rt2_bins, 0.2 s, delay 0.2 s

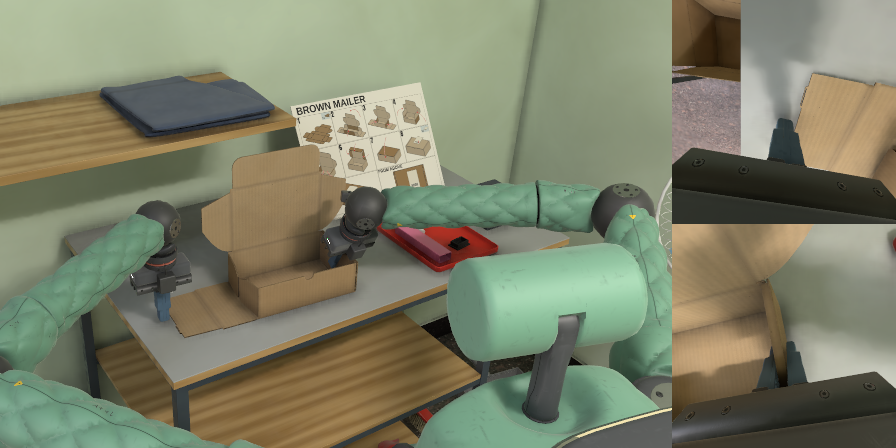R 894 -90 37, 48 7 -87, 14 -99 0, 9. L 834 312 20, 0 0 -100, 13 -99 0, 0. Base. Camera -507 529 972, 80 -35 -48, -37 -93 5

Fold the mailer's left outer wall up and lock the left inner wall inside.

0 128 128 128 128 128 128 241 130 123 122 128 128 128 254 128 128 128
